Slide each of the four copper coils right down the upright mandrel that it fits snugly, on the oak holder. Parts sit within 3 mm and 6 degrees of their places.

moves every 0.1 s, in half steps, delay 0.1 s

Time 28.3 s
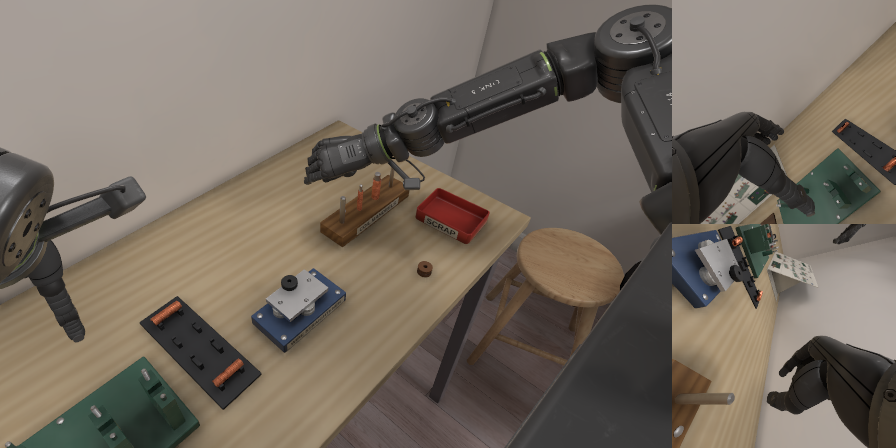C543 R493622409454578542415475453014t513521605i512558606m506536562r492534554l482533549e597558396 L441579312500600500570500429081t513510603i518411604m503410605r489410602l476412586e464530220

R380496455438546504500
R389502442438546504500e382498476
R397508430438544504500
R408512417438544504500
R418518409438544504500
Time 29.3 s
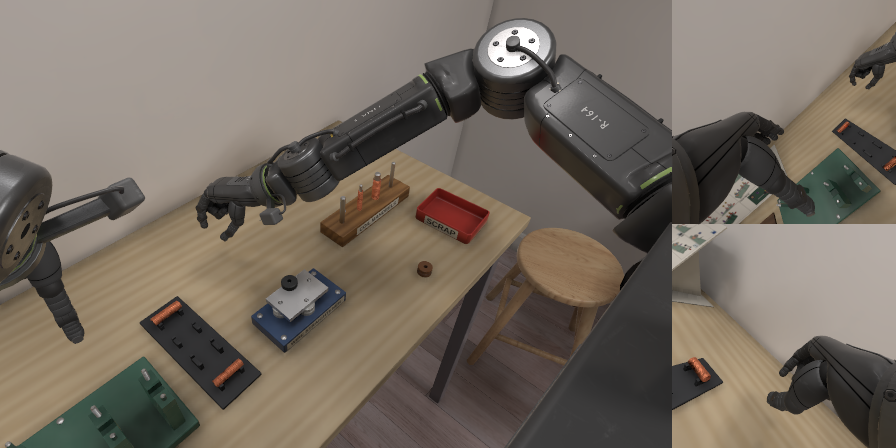C543 R455626381462592492413467536014t513521605i513558605m506536563r492534555l482533550e557561387 L440579312500600500570500429081t513510603i518411604m503410605r489410602l476412586e464530220

R458558398457532502500e446580471
R467556414471520503500e451570470
R476548434
R487530461
hold
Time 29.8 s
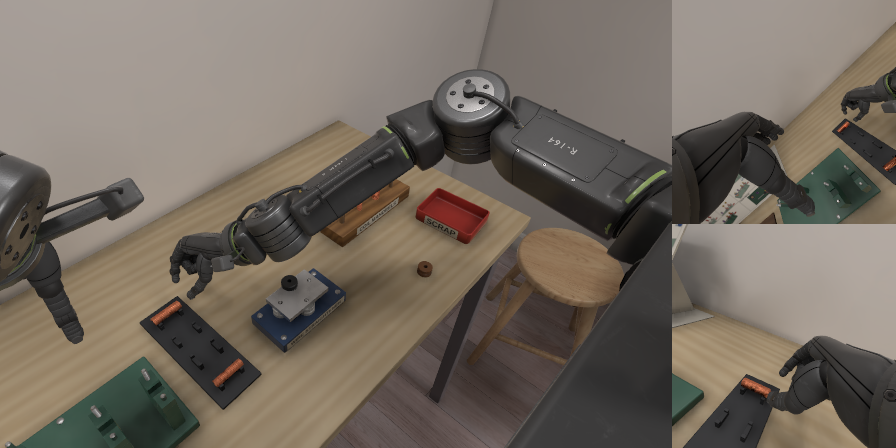C543 R445637360457586472425483564014t513521605i513558605m506536563r492534555l482533550e547575382 L440579312500600500570500429081t513510603i518411604m503410605r489410602l476412586e464530220

hold
hold
hold
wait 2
R506498503
hold
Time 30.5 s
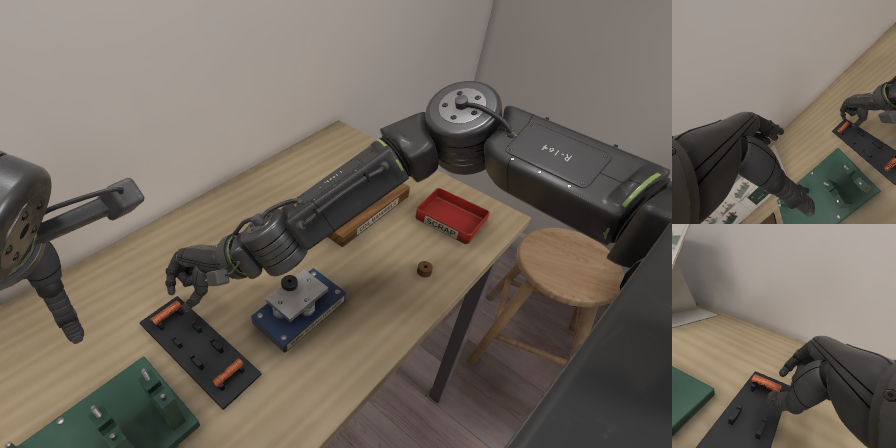C543 R444639357456585472425483564014t513521605i513558605m506536563r492534555l482533550e545577381 L440579312500600500570500429081t513510603i518411604m503410605r489410602l476412586e464530220

hold
hold
hold
R492504499t500504499i500499500
R482508497t500506499i500496500m500500498r500500499l501500499
R472518495t500502500i500499500m500500499r500499501l501500500
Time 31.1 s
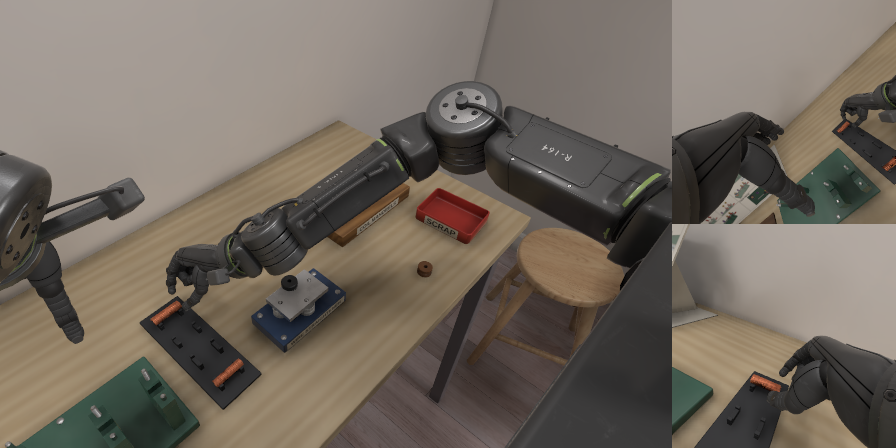C543 R443640358456585472425483564012t513523604i513557605m506536563r492534555l482533550e546577381 L440579312500600500570500429081t513510603i518411604m503410605r489410602l476412586e464530220

R471524494502498502500t500498500
R474530495m500500501l500500501
R482530497t500502500i500498500
R492526499500500500500t500504500i500496500
R498518498t500504500
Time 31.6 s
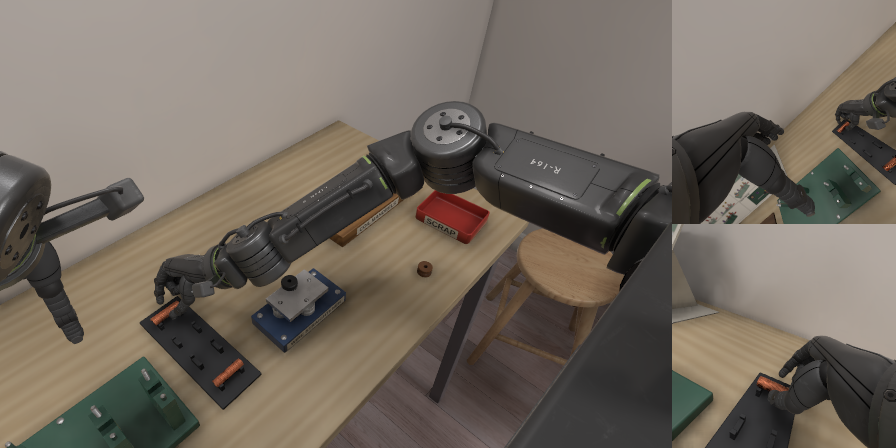C543 R438645357456585472425482564009t513524604i513555605m506536562r492533556l482533550e541582377 L440579312500600500570500429081t513510603i518411604m503410605r489410602l476412586e464530220

R500510500t500504500i500496500
Rt500499500i501496500
R502502500i501496500
Ri501496500
Ri500496500
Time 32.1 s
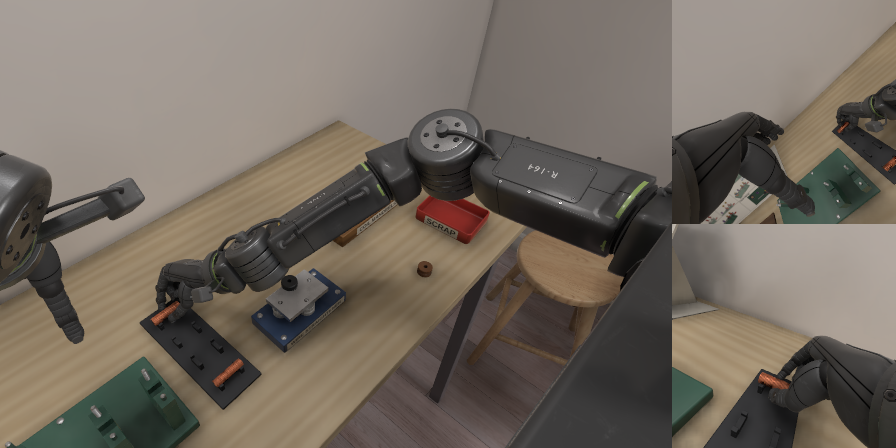C543 R437647357456585472425483564006t513525604i514550605m506536562r492533556l482533550e540584376 L440579312500600500570500429081t513510603i518411604m503410605r489410602l476412586e464530220

Rt500502500i500499500
Rt500506499i500497499m500500498r500501498l500500499
Rm500500497r500500498l500500498
R504486501t500506499i500495499r500500497
R504464501i501495498m500500497l500500498e501470504
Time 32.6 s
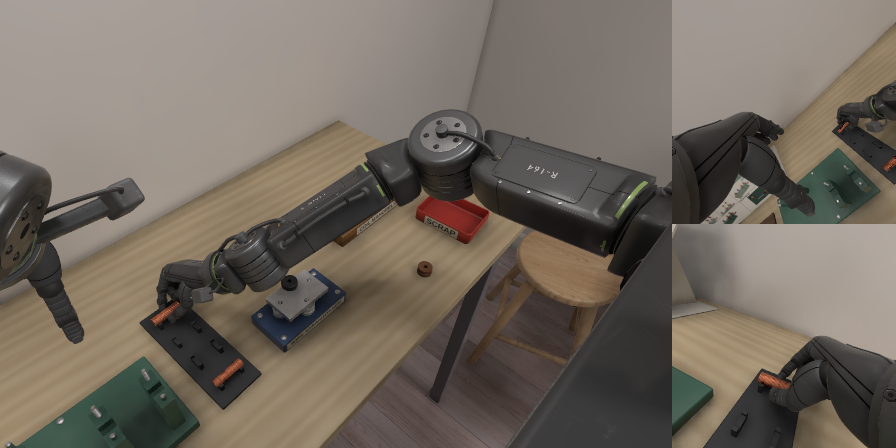C543 R437647357456585472425483564004t513526604i513549606m506537560r492534554l482533549e540585376 L440579312500600500570500429081t513510603i518411604m503410605r489410602l476412586e464530220

R511434506508494501500r499500498e506442511 Le499498504
R522408512520486500500r499501498l500501498e515412517
R537396521537478499500e528402524
R549400530549470499500e543410531
R562414538557464499500e556422535
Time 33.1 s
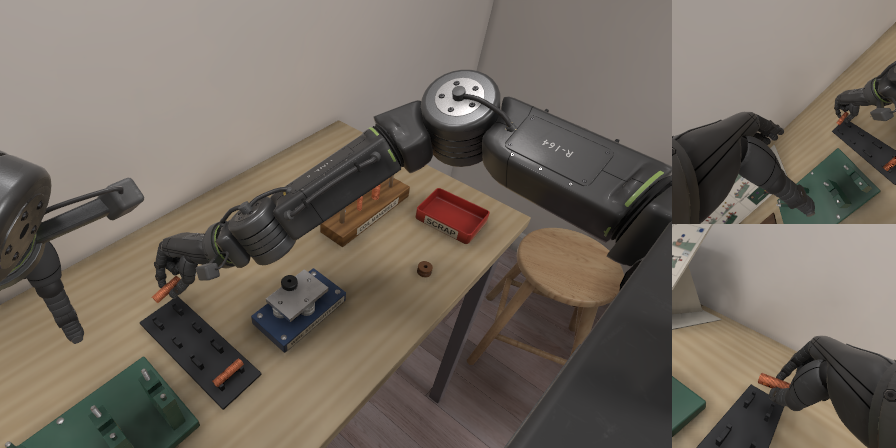C543 R441633359458588480420475555004t512526605i514548605m506537558r491534551l482534546e543573379 L440579312500600500570500429081t513510603i518411604m503410605r489410602l476412586e465530220

R573428546562460497500e565426535
R580440552564460498500e569428532
R585452555564460498500
R589462556564460498500
R591470558564460498500
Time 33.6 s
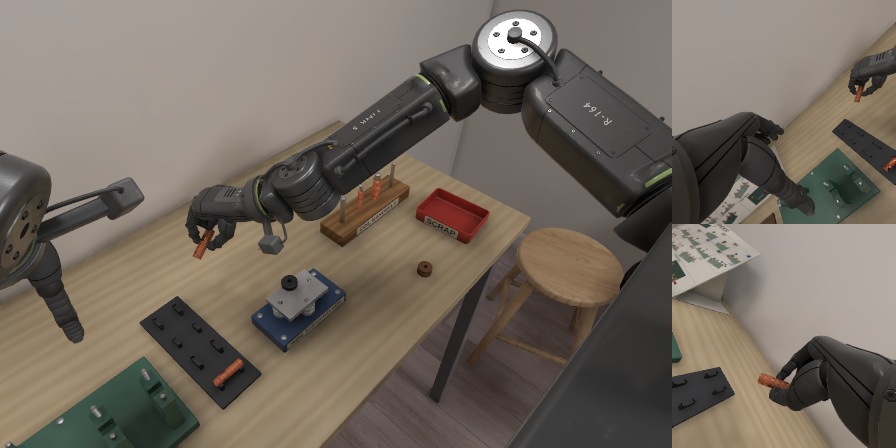C543 R456619370460591508410460517004t512526605i514548605m506537558r491534551l482534546e556557386 L440579312500600500570500429081t513510603i518411604m503410605r489410602l476412586e465530220

R592476560564460498500
R594482561564460498500e591470523
R594490561564460498500
R596494563564460498500
R596500563564460496500
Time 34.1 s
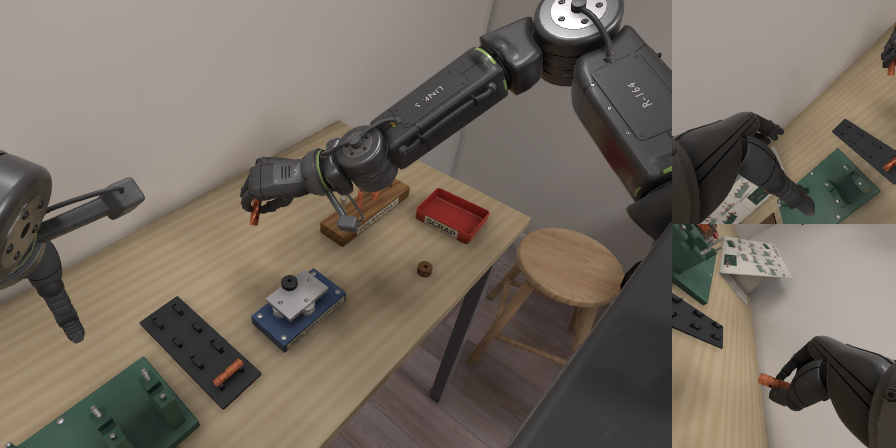C543 R474615383455581536411462474004t512526605i514548605m506537558r491534551l482534546e575550392 L440579312500600500570500429081t513510603i518411604m503410605r489410602l476412586e464530220

R596502563564460496500
R596506563564460498500
R596510565564460498500
R597518565559464499500
R597526567553468498500
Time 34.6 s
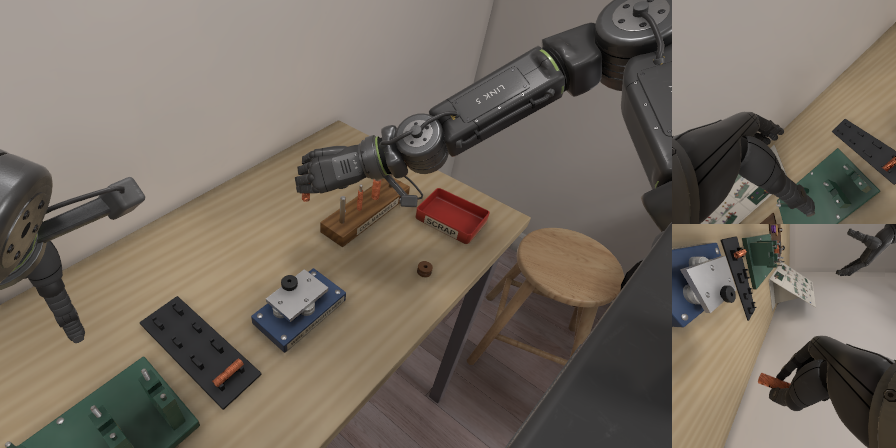C543 R493615397442561554424484437004t512526605i514548605m506537558r491534551l482534546e597553395 L441579312500600500570500429081t513510603i518411604m503410605r489410602l476412586e464530220

R586534559539476499500
R565540545523486498500
R539536528
R520522514
R507510503
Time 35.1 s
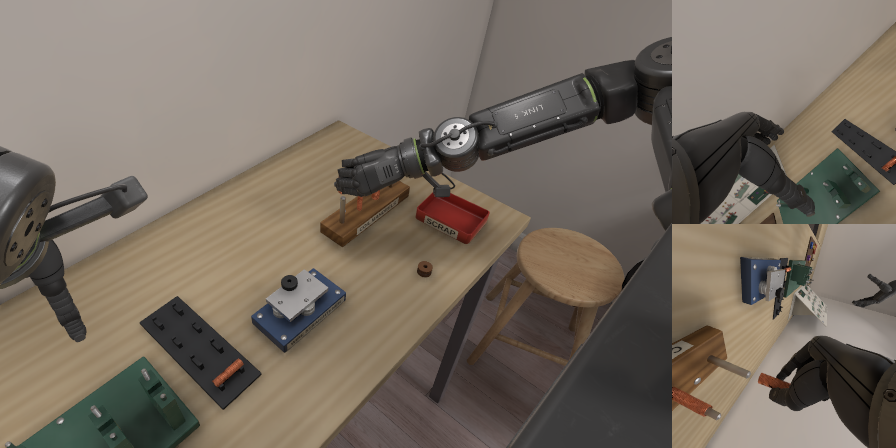C543 R506621407435549558433499426004t512526605i514548605m506537558r491534551l482534546e616566395 L441579312500600500570500429081t513510603i518411604m503410605r489410602l476412586e464530220

hold
Rt502506498i500496499
hold
hold
hold
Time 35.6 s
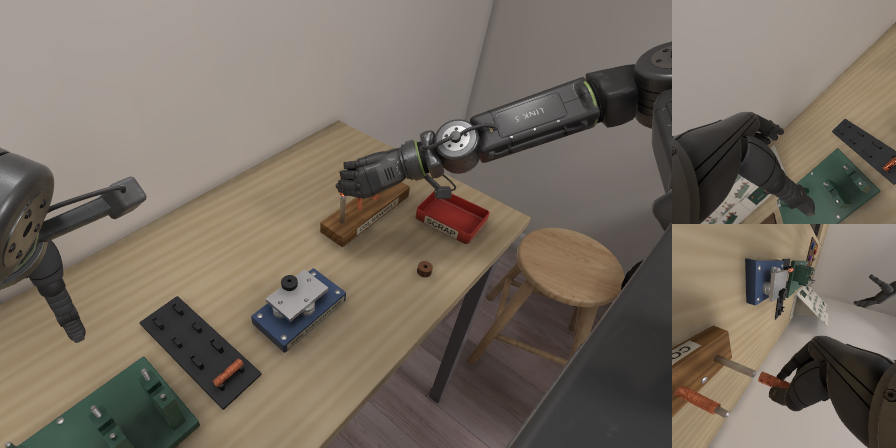C543 R507622408435549558433500426004t513527604i513549605m506537558r491534551l482534546e617567395 L441579312500600500570500429081t513510603i518411604m503410605r489410602l476412586e464530220

Rt500504499
R501498496
hold
hold
R500498498
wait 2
R502500500
R502504500
R502506500t499504499
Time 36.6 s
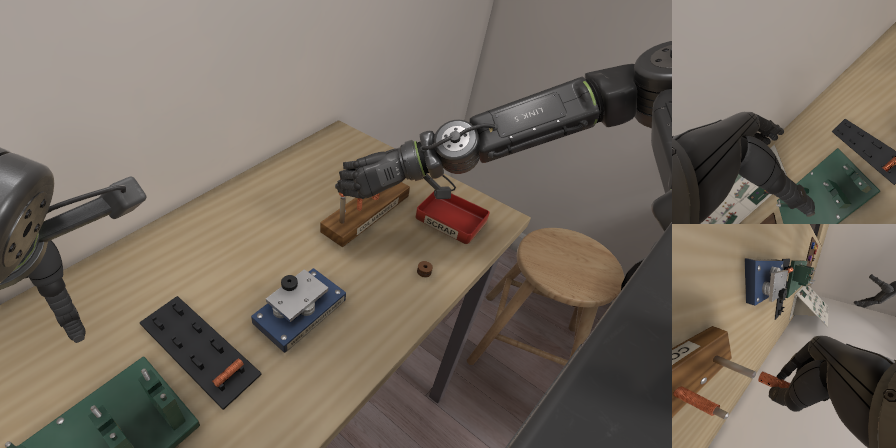C543 R507622407436549558433500426004t514527604i513549605m506537558r491534551l482534546e617567395 L441579312500600500570500429081t513510603i518411604m503410605r489410602l476412586e464530220

R502510500
R502512500502500500500
R502514498
R502516498
R500518498
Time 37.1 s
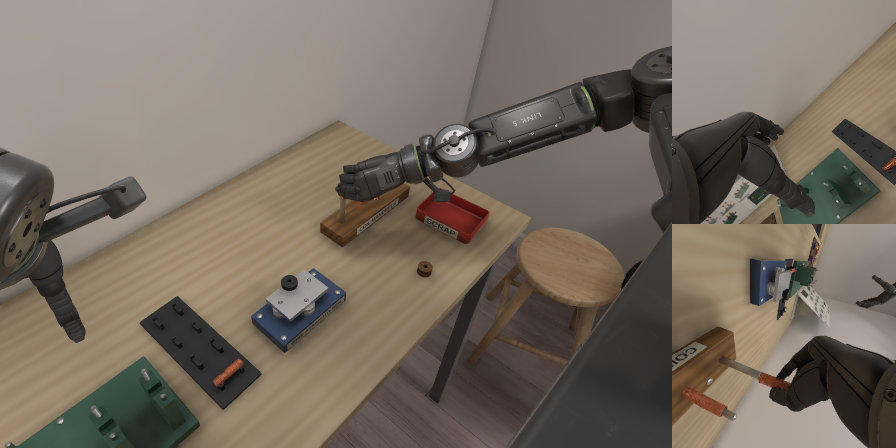C543 R507625408436549559433500426004t512526604i513549605m506537558r491534551l482534546e617569395 L441579312500600500570500429081t513510603i518411604m503410605r489410602l476412586e464530220

R500524498
R500530498
R500534498
R502538498
R502540498
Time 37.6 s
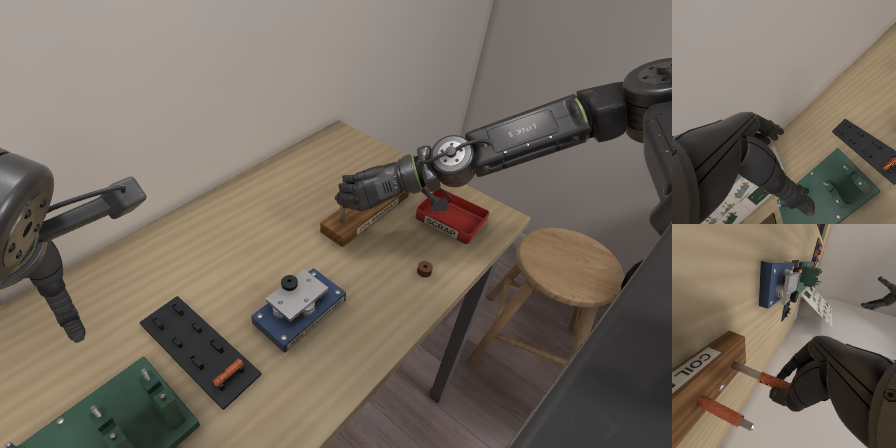C543 R507630408436549559433500426004t512526604i513549605m506537558r491534551l482534546e616574395 L441579312500600500570500429081t513510603i518411604m503410605r489410602l476412586e464530220

R502540498
R500534498
R500528498
R500518498
R500512498
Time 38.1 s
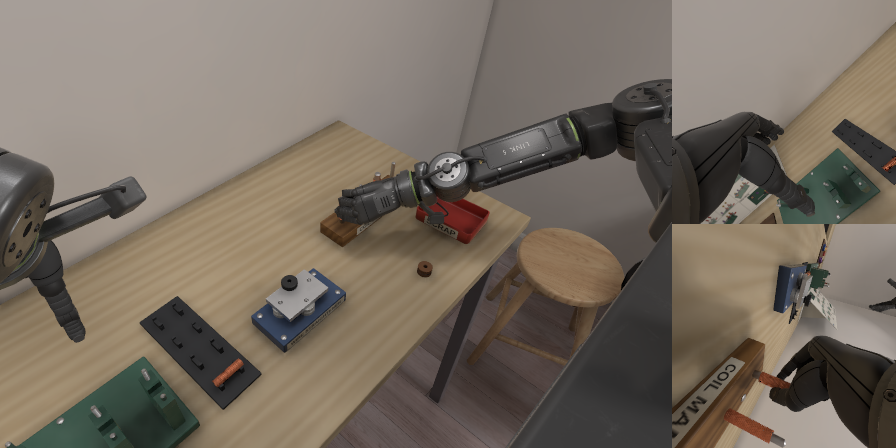C543 R507638408436549559433500426004t512526604i513549605m506537558r491534551l482534546e616582395 L441579312500600500570500429081t513510603i518411604m503410605r489410602l476412586e464530220

hold
hold
hold
hold
R502498498t500502499i501497499
Rt500501500i500500501
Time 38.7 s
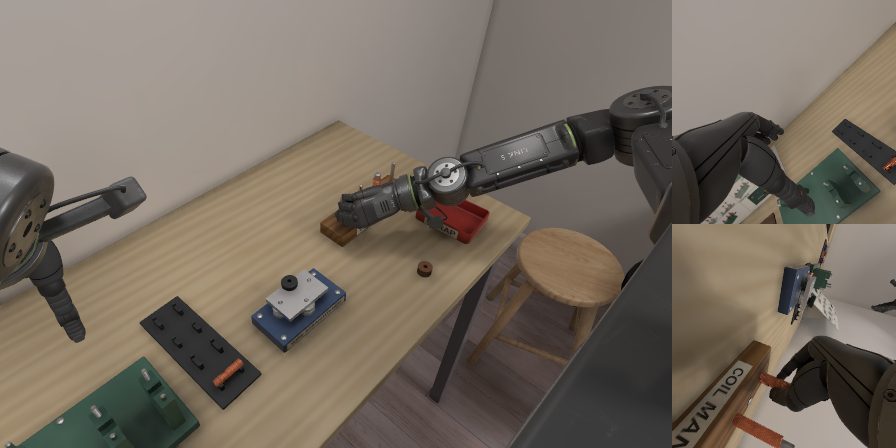C543 R507640408435549559433500426004t512526604i513549605m506537558r491534551l482534546e616583395 L441579312500600500570500429081t513510603i518411604m503410605r489410602l476412586e464530220

Rt500499500i500501500
R502498498t500498500i499502500
Rt500497500i500502499
R505496495t500497500i499503500
R513484486t500497500i499506500m500500502r500500502l500500501
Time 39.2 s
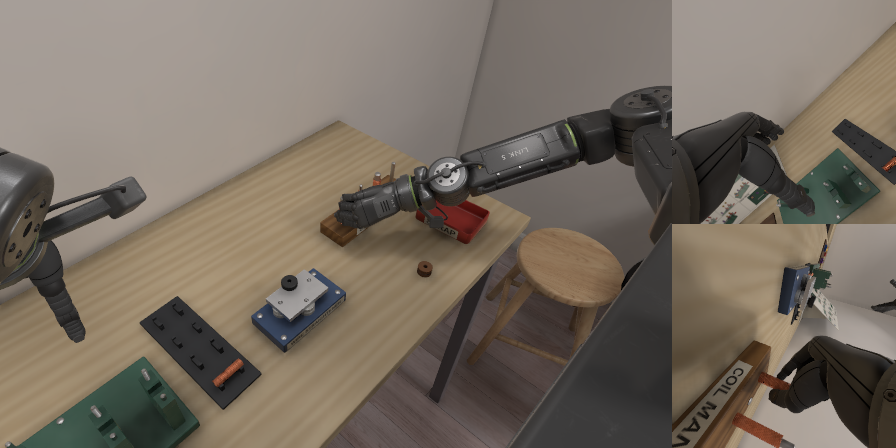C543 R507640408435549559433500426007t512524604i513551606m506537558r491534551l482534546e616583395 L441579312500600500570500429081t513510603i518411604m503410605r489410602l476412586e464530220

R519466473498500500500t500499500l500499502
R517436452490506500500i500504500m500499503l501499502
R510416435477514502500m499500502r500500502l501499502e496396499
R496416424463524501500m499500502e480402500
R480432421449532500500r500500502l500500501e469434502
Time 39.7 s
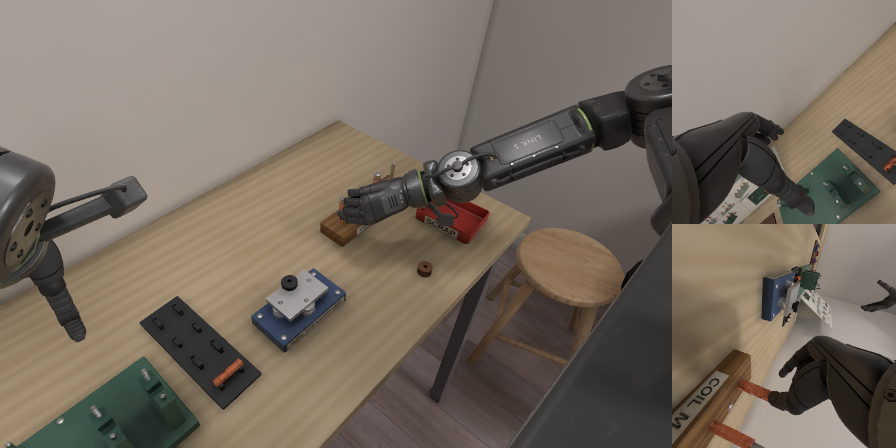C543 R509633403436550558432498427012t512522604i513557606m506536561r491534553l482533548e618573395 L441579312500600500570500429081t513510603i518411604m503410605r489410602l476412586e464530220

R466452420441538499500l500500501e456470508
R457466416437538500500i500499500e445500512
R453478416437538500500e434510514
R451486413435538502500
R451492413436540502500
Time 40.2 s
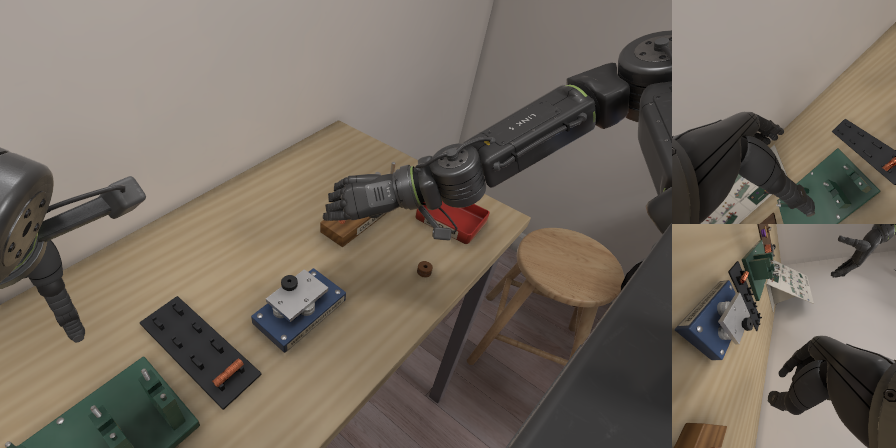C543 R503621385450572548416472454012t512522604i513557606m505536562r491534555l482533550e609566396 L441579312500600500570500429081t513510603i518411604m503410605r489410602l476412586e465530220

R449498413436540502500
R451502415436540502500
R451506415436540502500e408530503
R451510417436540502500e405534496
R453514418436540502500e408544493
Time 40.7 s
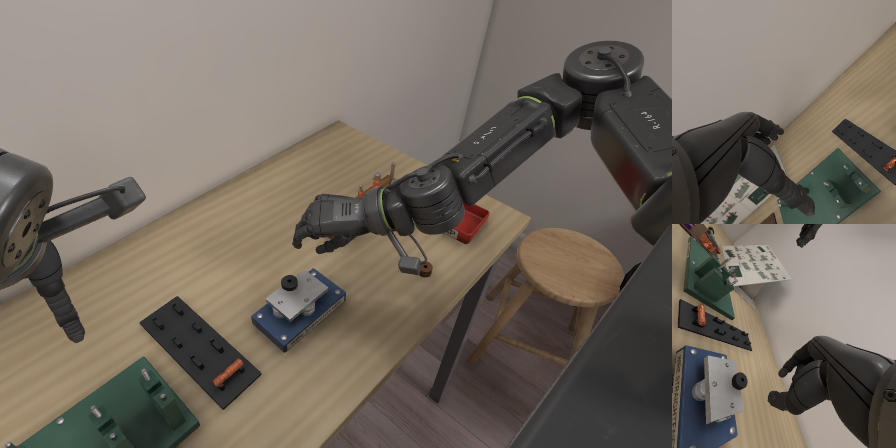C543 R493622368459587526409460492012t512522604i513556606m505536562r491534555l482533550e592570398 L441579312500600500570500429081t513510603i518411604m503410605r489410602l476412586e465530220

R453520418436540502500e413552487
R454524420436540504500e416564480
R454530420436540504500e419570474
R456538422438538503500e426570472
R458550423442536503500e429570466
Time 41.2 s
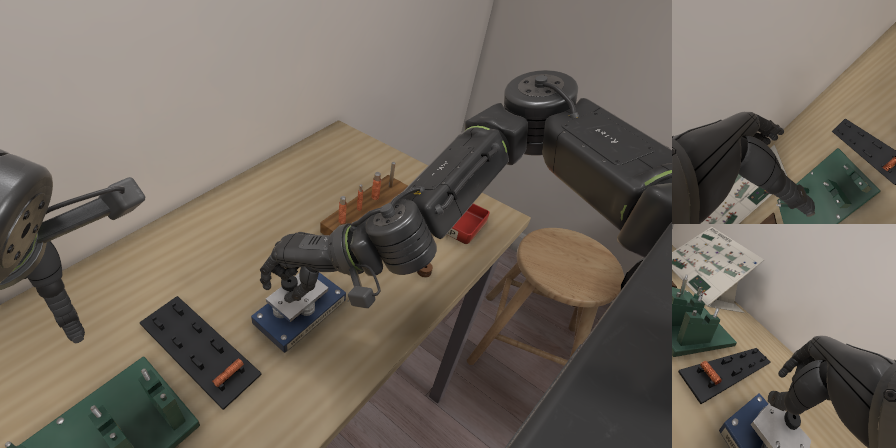C543 R482626349461592493414467540012t512522604i513556606m505536562r491534555l482533550e573581395 L441579312500600500570500429081t513510603i518411604m503410605r489410602l476412586e465530220

R459558425449532502500e433574459
R465560436465522501500
R474550452
R487534471
hold
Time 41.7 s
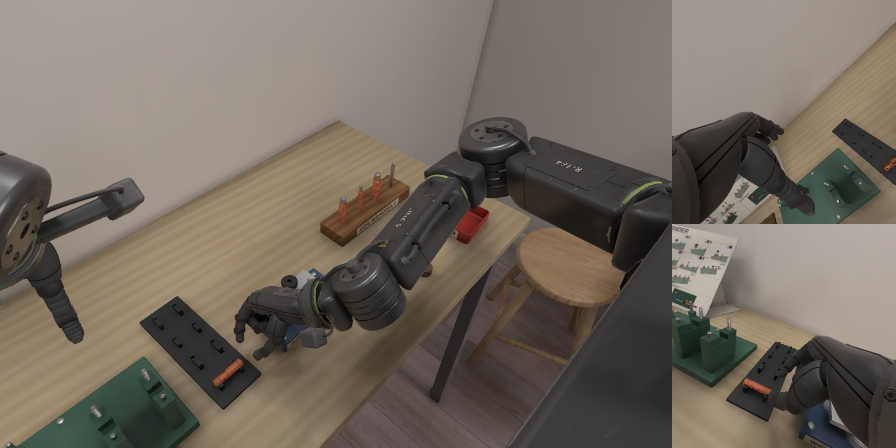C543 R474637334457586472425483564012t512522604i513556606m505536562r491534555l482533550e560595388 L440579312500600500570500429081t513510603i518411604m503410605r489410602l476412586e465530220

hold
hold
R502498500
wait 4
R504498503
hold
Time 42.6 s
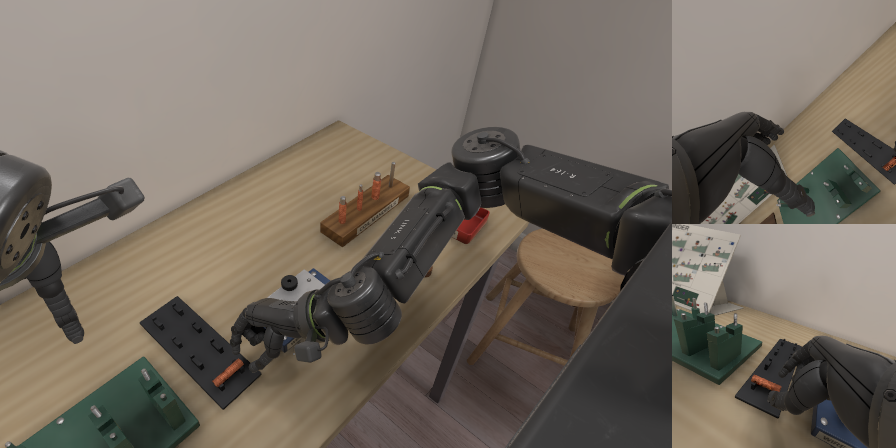C543 R473639333456586472425483564012t512522604i513556606m505536562r491534555l482533550e559597387 L440579312500600500570500429081t513510603i518411604m503410605r489410602l476412586e465530220

hold
hold
hold
R492504499t501501500
R482510497
R472518495500500502500t500501500
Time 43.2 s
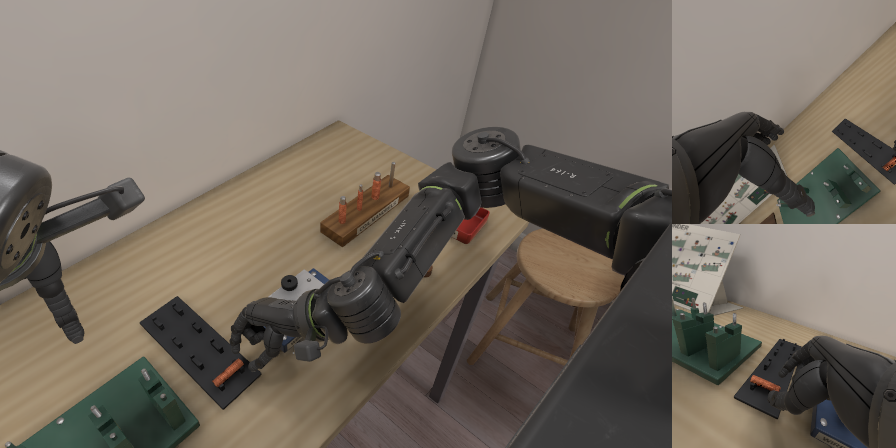C543 R472640333456586472425483564011t513522604i513556606m505536562r491534555l482533550e559597387 L440579312500600500570500429081t513510603i518411604m503410605r489410602l476412586e465530220

R469526494
R474530495e481516482
R482532497t500502500i500496500e487516485
R491526496t500504500i500494500e492512490
R496520499t500504500i500494499
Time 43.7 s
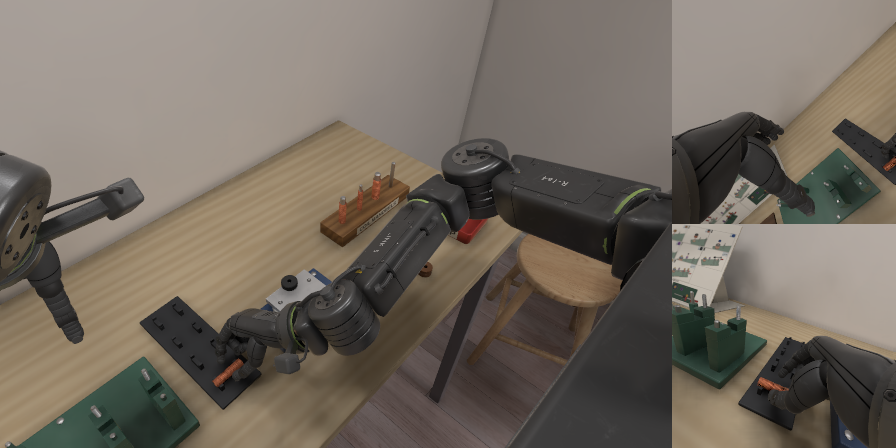C543 R467645332456585472425482564010t513523604i513556606m505536562r491534555l482533550e556600384 L440579312500600500570500429081t513510603i518411604m503410605r489410602l476412586e465530220

R500512500t500504500i501493499
Rt500504500i501494500
Rt500502500i500499500
Rt500504499i500497499
Ri500497498m500500498r500500498l500501498
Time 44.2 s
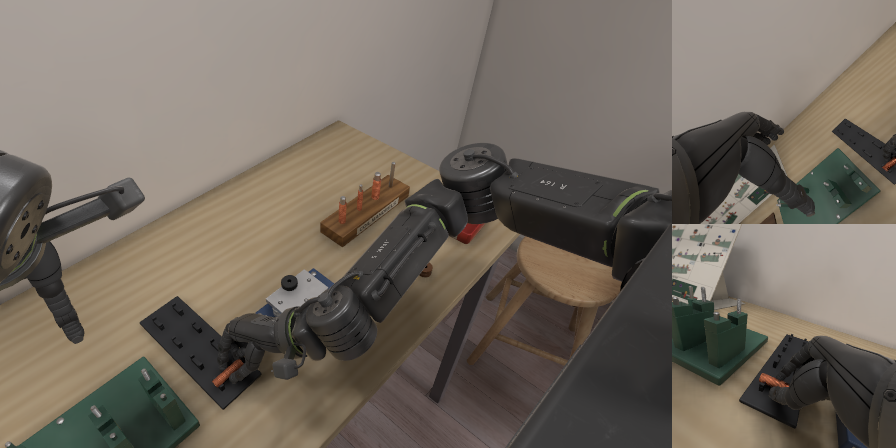C543 R466647332456585472425482564003t513527605i513549606m505536562r491534555l482533550e555601383 L440579312500600500570500429081t513510603i518411604m503410605r489410602l476412586e465530220

Rt500506498i501495498l501500498
Rm500500497r500500498l501500498
Rr500500498l500500498
R504486501t501505499m500500498
R504466503
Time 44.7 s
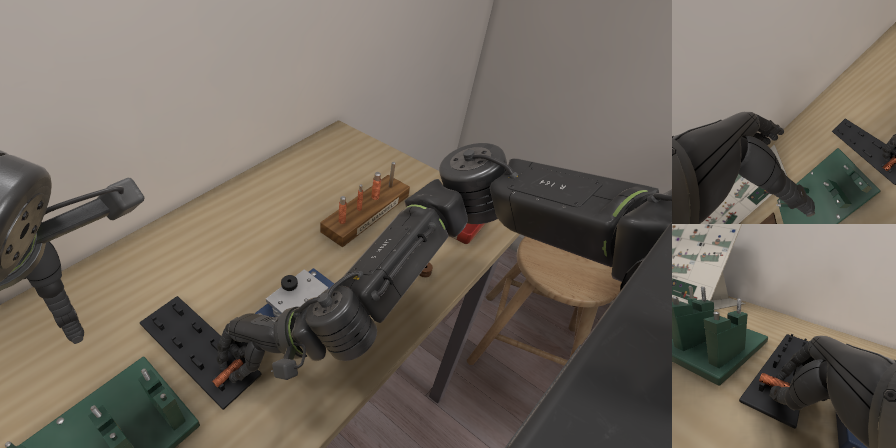C543 R466648332456585472425482564002t512528604i514549605m505537559r492534552l482533547e555601383 L440579312500600500570500429081t513510603i518411604m503410605r489410602l476412586e465530220

R507436516504498501500e506456520
R514406535510492500500e518426534
R523392561524482503500e538406546
R533396584540470504500e561394552
R540412601552462504500e584400553
